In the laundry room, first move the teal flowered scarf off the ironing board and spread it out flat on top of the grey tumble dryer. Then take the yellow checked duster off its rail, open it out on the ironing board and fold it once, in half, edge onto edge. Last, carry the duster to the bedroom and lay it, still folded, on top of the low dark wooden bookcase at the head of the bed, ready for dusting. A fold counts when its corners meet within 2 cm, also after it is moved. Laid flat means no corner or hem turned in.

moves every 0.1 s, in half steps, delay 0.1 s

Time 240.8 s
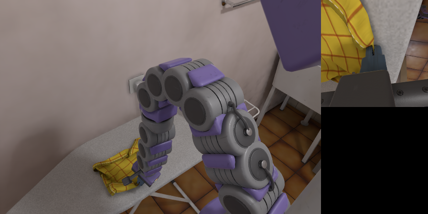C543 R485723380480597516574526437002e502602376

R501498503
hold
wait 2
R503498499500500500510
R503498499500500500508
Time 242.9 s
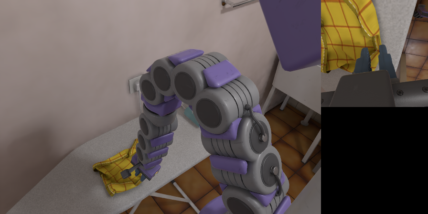C543 R485709380480597517575526439021e505588369

R516414485498468493500
R518414481496464492507
R518414481497464490500
R517412483497464490507
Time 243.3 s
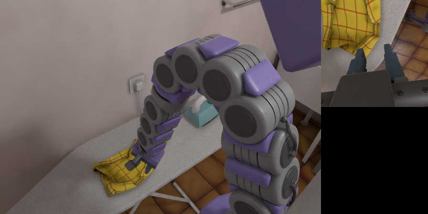C543 R488691377481598511588522457037e514571360

R517414483496464492500
R519414484496464492507e554444475
R520416482497464490500
R519414484497462490507
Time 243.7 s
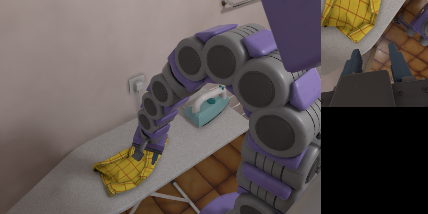C543 R491672374484599505597517481052e525557352

R517412483496462492500
R517414483496464492507
R520414482497464490500
R519414484497464490506
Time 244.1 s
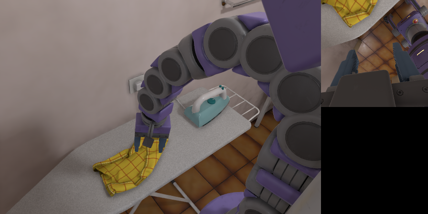C543 R494654370489599500599511508066e535547346

R520414482496464492500
R520412482496464492507
R517412483497464490500
R517416483497464490507
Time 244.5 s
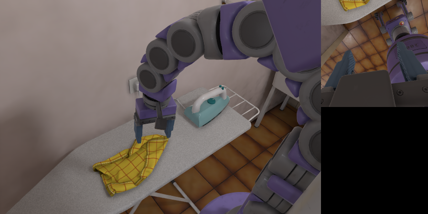C543 R497635366495600497594506534079e543540341

R516414485496462492500
R519418484496464492506e517478500
R516424485496468492500e511480500
R513438488498474493500e505484498
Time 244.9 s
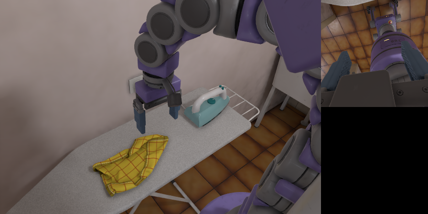C543 R501617363501600495582502558092e548534339

R510458491498482495500
R508478495500490496500
R504490500
hold
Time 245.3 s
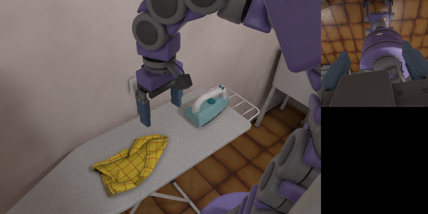C543 R502608362506600494573500569092e549532338

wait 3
R503498497
hold
R503496497
hold
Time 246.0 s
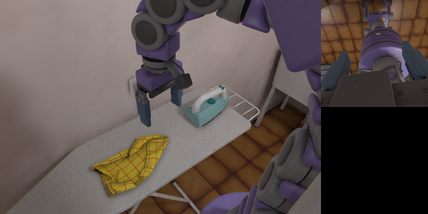C543 R503608361506600494573500569092e549532338

hold
hold
R500510504500502500500
R496526511500504500491
R491550524499506502500
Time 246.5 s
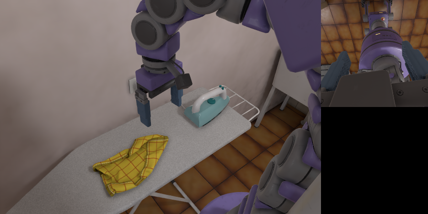C543 R502608362506600494573500568092e549532339

R485570535501510503483
R485586541502512501500
R481594544504512501490
R481596546503512503500
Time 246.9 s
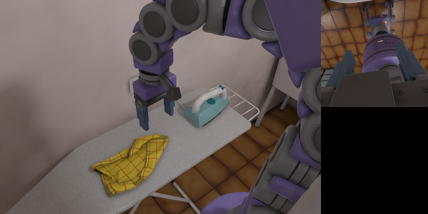C543 R499623369506600494577500563074e543537345

R482596547503512503490
R483598545504512501500
R481596546504514501490
R481596546503514503500
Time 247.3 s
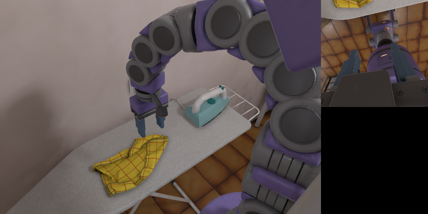C543 R495644379504600495583499556056e533546356

R480596548503512503490
R482596547503512503500
R481596546505514504490
R481598544506514502500
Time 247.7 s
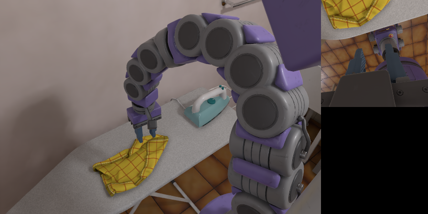C543 R490666389503600495588499548037e522559368

R481596544504512501490
R480596548503512503500
R482596549503512503490
R480596548505512504500
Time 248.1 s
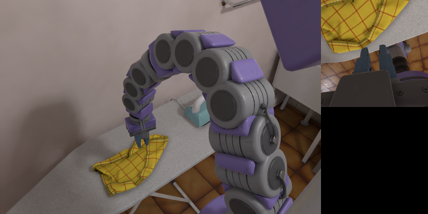C543 R486687399502600497592499539019e511574380

R481598544504514501490
R482594542504514501500
R485586539505510504500
R498576527503506503500
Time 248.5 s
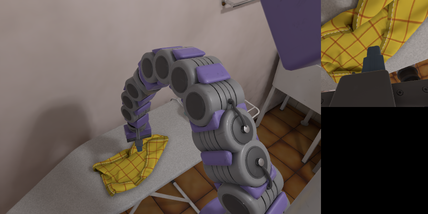C543 R481708409501600498595499530000e503592390

R511564515
R530546516502502501500
R553528518
R583514512
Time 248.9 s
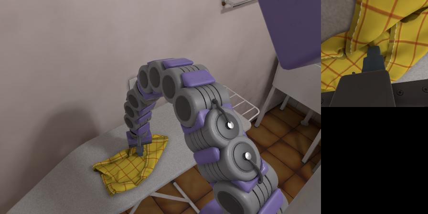C543 R483722414500600499596500527000e502604396

R604504502e583498524
R613498495
R615498494
R614498493
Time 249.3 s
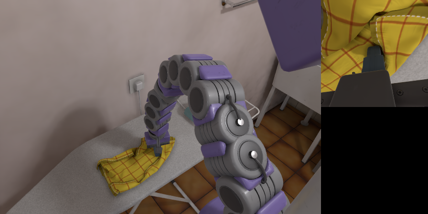C543 R503724415500600500596500527000e518604401

R610496490
R600478490
R576458496501498498500
R514452509501488498500
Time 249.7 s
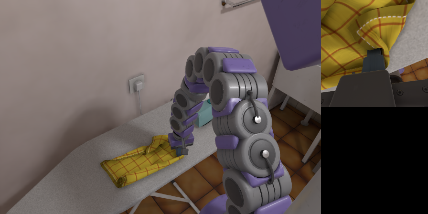C543 R526723413499600500596501527000e537601403

R450456524501478498500
R410470535498472499500
R399482537498468499500
R397486536500468500500
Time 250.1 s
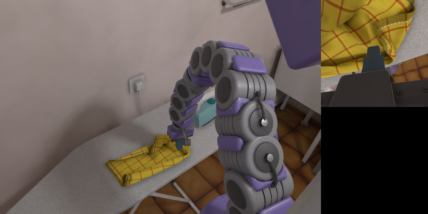C543 R520714418500600500592501540000e536595401

R395486540502468501500
R395486540502468501500
R399488535500468500500
R410498530502472501500
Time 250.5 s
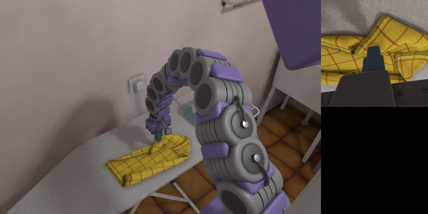C543 R498712427500600499579501561000e520599402

R424512527502476501500
R455536517502484501500
R480554508
R498548499
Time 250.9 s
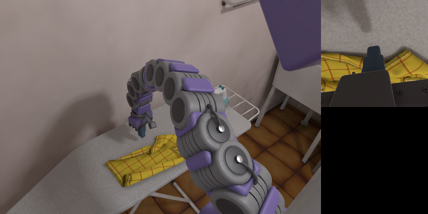C543 R482716433500600499567501574000e505607401

R503536499
R503516499
hold
hold
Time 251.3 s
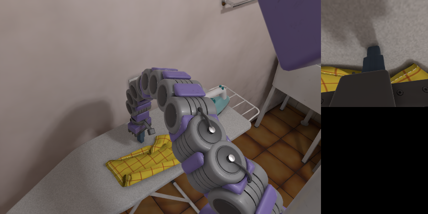C543 R481724433500600499567500574000e502614402

hold
R503498499
R503500499
hold
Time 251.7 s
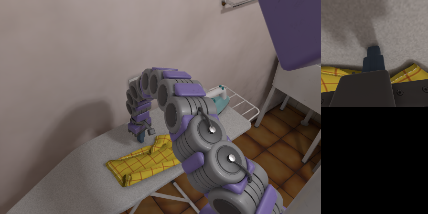C543 R481724433500600500567500574000e502613402

R503500499
R503500499
R503500499
R501500498
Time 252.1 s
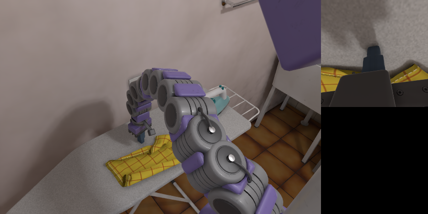C543 R481725433500600500567500574000e502614402

R501502498
R500502500500502500500
R501502503500504500500
R504502508500510500500
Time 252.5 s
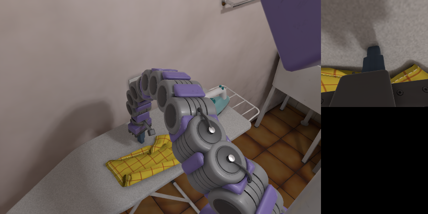C543 R481725433500600499568500573000e502614402

R504502518500520500500
R507502528502528501500
R509502533502532501500
R510502531502536501500
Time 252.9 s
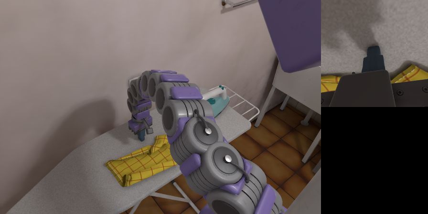C543 R482725437500600499578500562000e502616403

R511502532503536499500
R515502533503536499500
R523500534502530501500
R534500540502522501500
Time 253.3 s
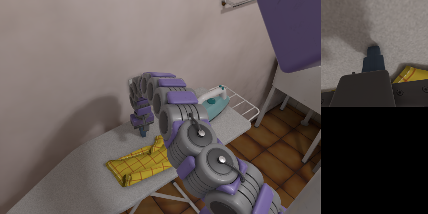C543 R485725445500600499593500537000e502620406

R543500544501518498500
R549502542501518498500
R552502545502520501500
R552500545502518501500
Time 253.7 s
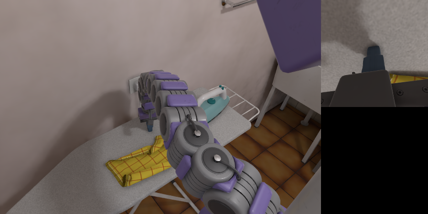C543 R492725453500600499597500526000e505623409

R543500533501514498500
R532502523501510498500
R519502513
R509502505503502499500
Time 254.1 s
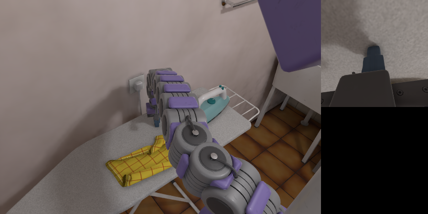C543 R500725459500600499599500517000e510626412

hold
hold
R504486501500500500500
R504470500
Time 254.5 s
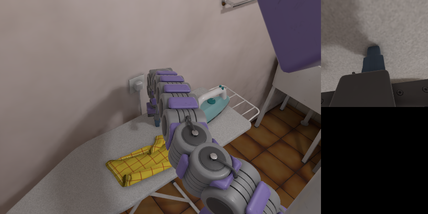C543 R500725459500600500599500516000e510626412

R502440494
R502418488500498500510
R506406472500494500509e511430470
R510406455498490499516e519426460
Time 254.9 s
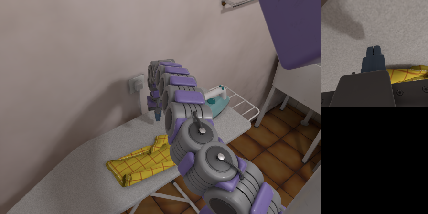C543 R500712458500600500599500517005e512617411

R513414443499488497500e526428459
R514424441497488497500e534432461
R512428440496488499509e542432473
R515426442496490499500e554424482
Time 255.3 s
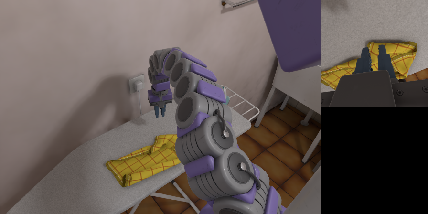C543 R502695447500600500597500526020e519601401

R517424438496488499509e554426482
R518420434497486497500e550426474
R516414429496486499509
R518410430494486498500
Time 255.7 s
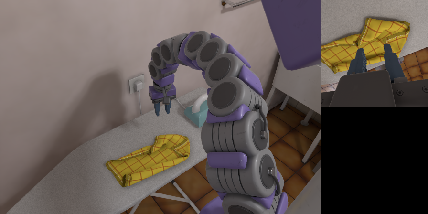C543 R505678434501600499594499535037e532584396

R518410430494486498509
R514412428496486499500
R514410428496486499508
R515412425494486498500
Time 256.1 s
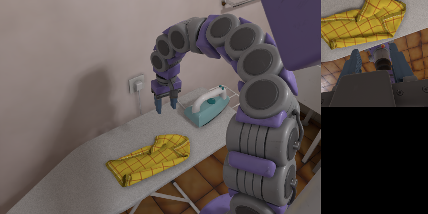C543 R508660419502600498590499544055e542568386

R514412428496486499509
R514410428496486499500
R515412426494486498509e533456452
R514412428494486498500e532460454
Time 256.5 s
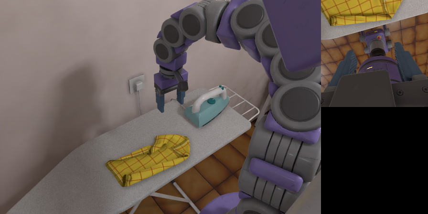C543 R511639402503600496584499555076e553554371

R514414428494484498508
R515412426496484499500
R514414428496486499508
R515418431497486497500
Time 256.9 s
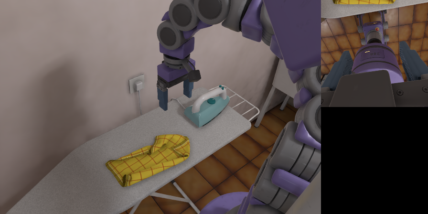C543 R514623390504600495578500562088e558547363

R512426438496488499500e507458452
R509444454496492499500e502466460
R505464470496494499500e495476473
R501482485
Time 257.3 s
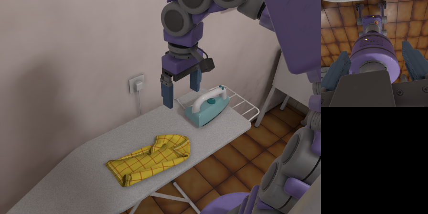C543 R516609379505600495573500568092e561539352

hold
R503496497
hold
hold
hold
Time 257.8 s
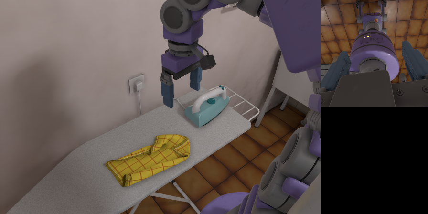C543 R516608378506600493573500569092e560537350

R501498496
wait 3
R500508504502498501500
R498522512502494501494
R495544526500490500500
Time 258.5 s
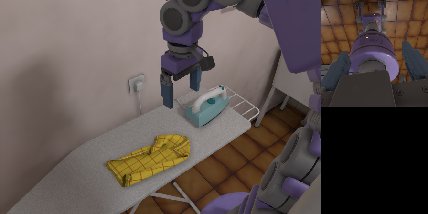C543 R516610379506600494572500570092e560537351

R492564540501488503487
R488580549503484503500
R490586550503482503493
R489588552501482503500
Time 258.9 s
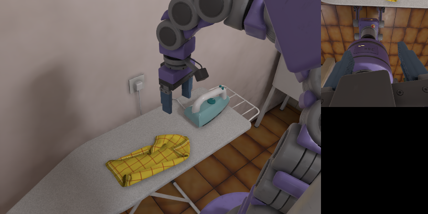C543 R513625388506600495564500577075e557544358

R489588553503482503493
R489590553503482503500
R489590553503480503493
R489590553503480503500e478558554
